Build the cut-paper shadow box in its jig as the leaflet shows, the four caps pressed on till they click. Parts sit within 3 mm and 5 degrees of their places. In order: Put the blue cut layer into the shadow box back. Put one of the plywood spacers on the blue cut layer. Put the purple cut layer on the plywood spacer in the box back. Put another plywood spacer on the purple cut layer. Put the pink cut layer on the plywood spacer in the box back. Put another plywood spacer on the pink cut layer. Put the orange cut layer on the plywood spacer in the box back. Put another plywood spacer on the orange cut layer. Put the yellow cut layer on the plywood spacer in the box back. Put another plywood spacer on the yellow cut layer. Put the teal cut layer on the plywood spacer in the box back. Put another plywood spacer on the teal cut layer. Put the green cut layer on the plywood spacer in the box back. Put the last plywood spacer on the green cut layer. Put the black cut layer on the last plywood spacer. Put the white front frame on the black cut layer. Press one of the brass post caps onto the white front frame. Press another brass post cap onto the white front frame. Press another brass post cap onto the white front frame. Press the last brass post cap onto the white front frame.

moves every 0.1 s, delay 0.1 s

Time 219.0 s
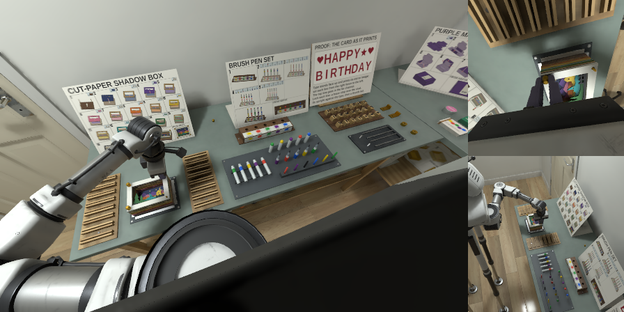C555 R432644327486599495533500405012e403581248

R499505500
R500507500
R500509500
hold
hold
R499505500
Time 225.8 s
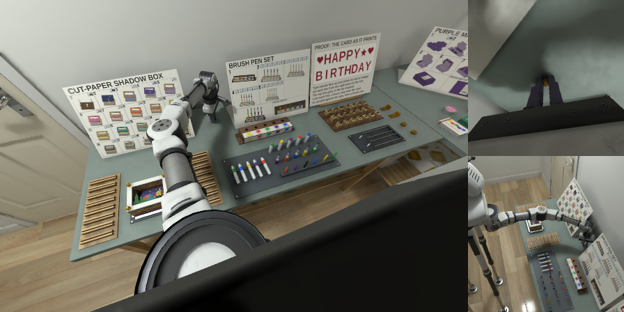C555 R471661418500600500481500402012e453591331

R502481493e488488497
R508473479499497500500
R516473459497494499500
R522478444496491499500e459496472
R524480438496490499500e463495473
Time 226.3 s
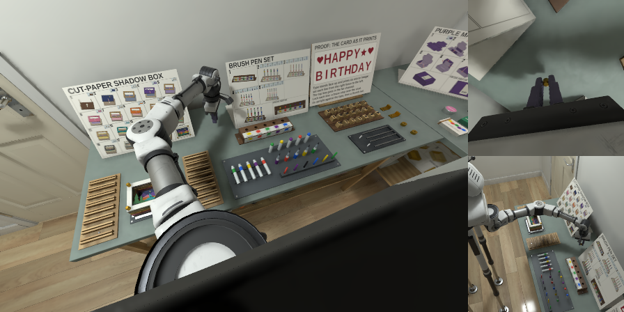C555 R476652407500600498487498401012e444587326

R525481437495490499500e469496474
R525481437495490499500e474498476
R526481437495490498500e478496479
R526482436495490499500
R522482436495490499500
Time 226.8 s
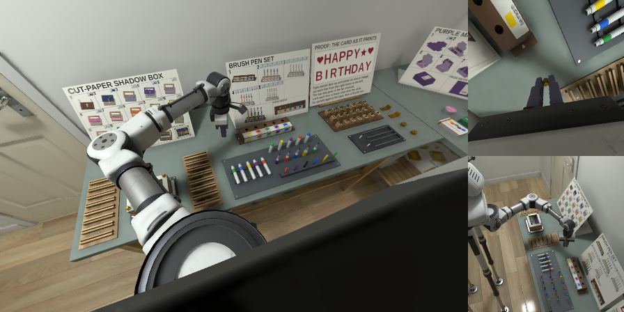C555 R488642375502600493504493400012e428585313

R516482435496490499500e481498477
R500485438498491499500e476497468
R478489443499493500500e469497454
R459494450501494501500e466499441
R449496455502495501500e468500431
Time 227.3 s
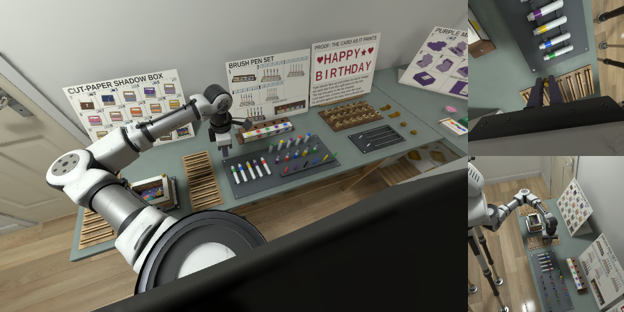C555 R488635344503599491519490402012e416584297

R446497457503495501500e473500424
R445497458503495502500e479499420
R444499458503496502500e486500415
R444498458503496502500e495499414
R446499460503496502500
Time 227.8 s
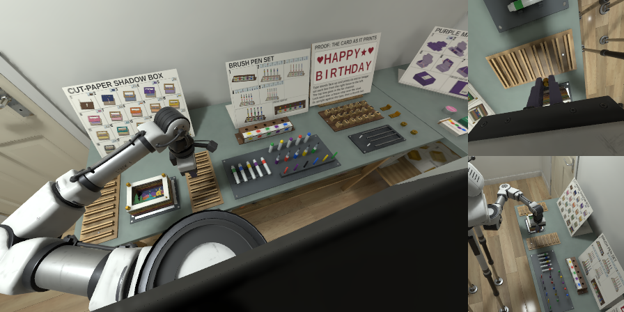C555 R461633322502600497527496404012e404584258

R450500463502496502500
R461507472502497502500
R478516483501498501500
R491517493
R497510499
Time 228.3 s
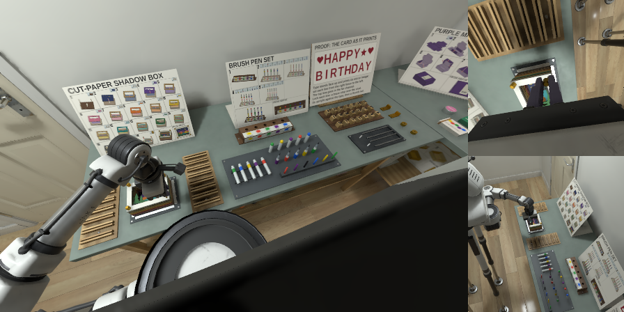C555 R442638307500600500532500405012e408588224

hold
hold
hold
R497502498
R495504496
R495506496
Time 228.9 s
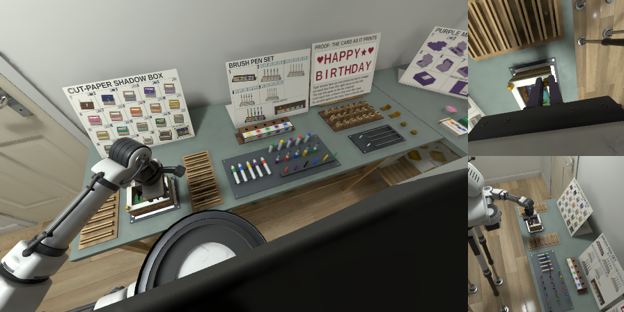C555 R441639307500600500532500405012e408588223

R498506498
R499506499
R500506500
R500504500
hold
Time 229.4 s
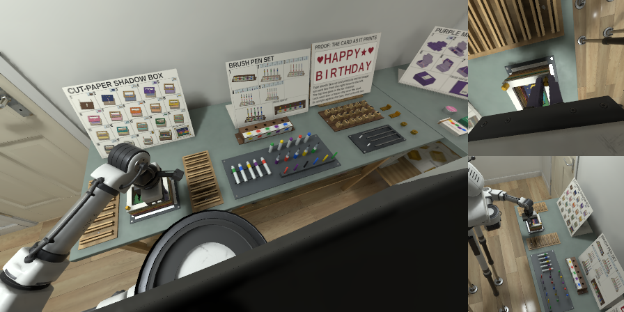C555 R440642306500600500532500405012e409589221

hold
R501500500
R502498500
R502500501
R501504500
hold
R500502500
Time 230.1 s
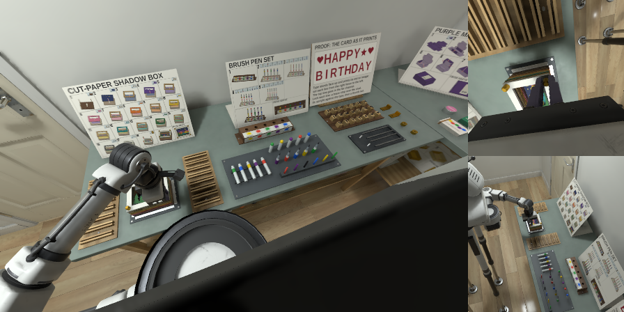C555 R441642306500600500532500405012e409590222

hold
hold
R500502500
R500504500
R500506500
R500507500e500498499
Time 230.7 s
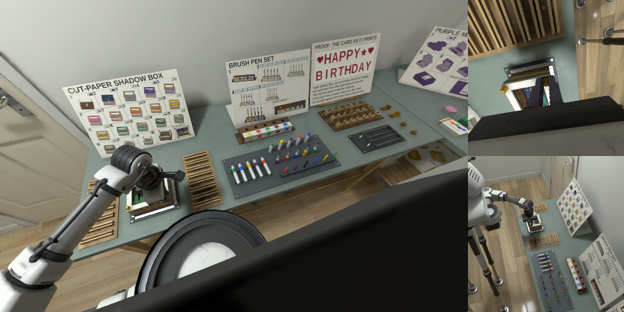C555 R441644306500600500532500405012e409590221

R500508500
R500509500
R500509500
hold
R500504500
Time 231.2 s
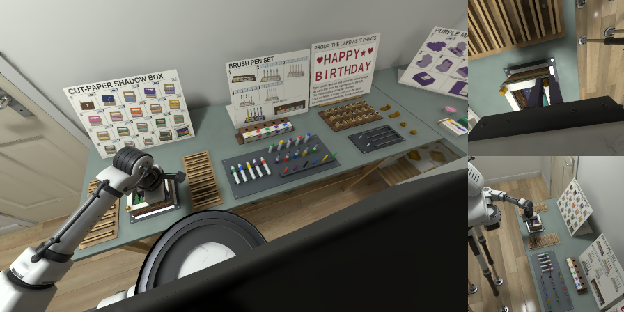C555 R440645306500600500532500405012e409590222

R500502500
R500501500
hold
hold
R500501500500500500528
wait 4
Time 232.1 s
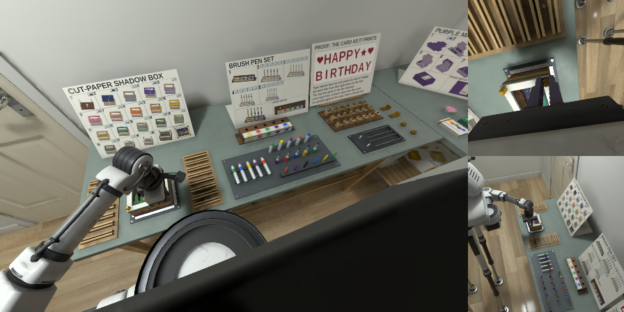C555 R441645306500600500532500405015e409590222

hold
hold
hold
R500494500
R500483500
R501469505
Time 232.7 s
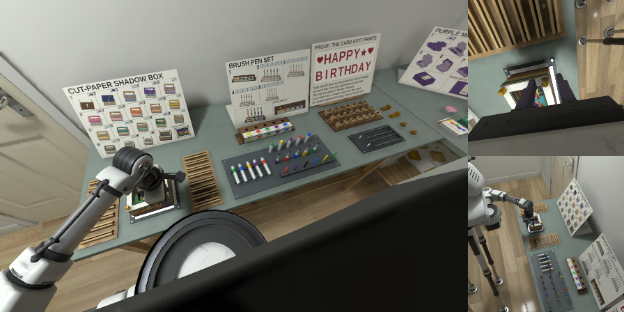C555 R441644306500600500532500405040e409590221

R502458515
R503453523
R504453526e490469536
R504459524
R503469519e497462521
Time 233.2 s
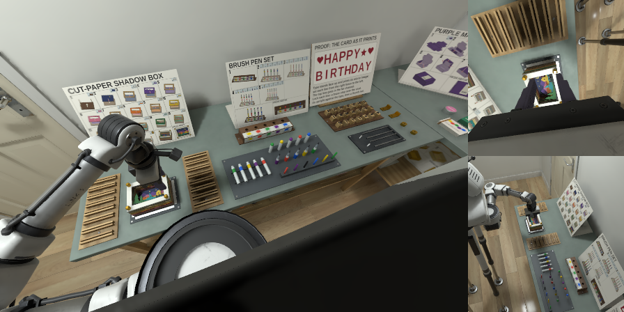C555 R442624314500600500532500405040e405579232

R502482511e499473509
R501492505e500487504
Re500498501
hold
hold
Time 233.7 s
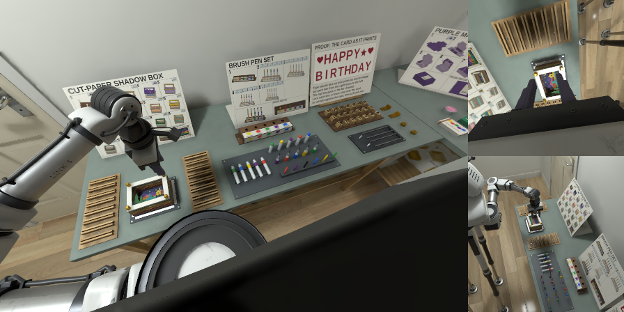C555 R442615319500600500533500405040e404569238

hold
hold
hold
hold
hold
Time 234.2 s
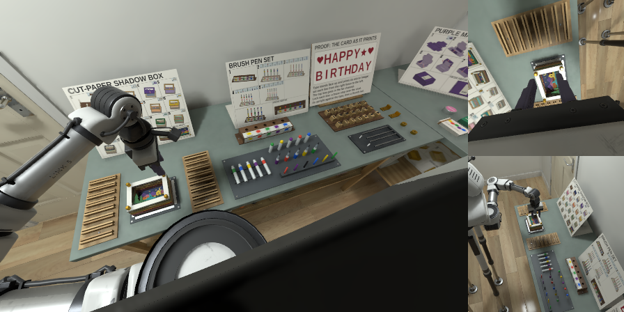C555 R442615319500600500533500405040e404568238

hold
hold
hold
hold
hold
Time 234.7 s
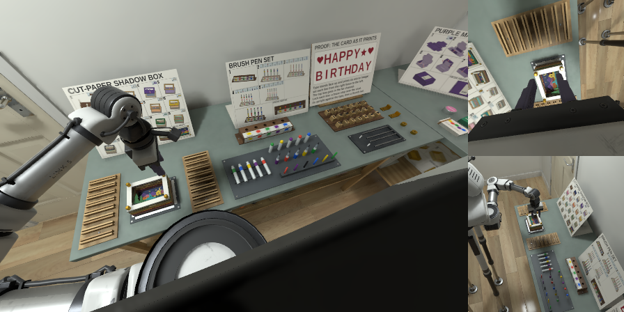C555 R442615319500600500533500405040e404568238

done
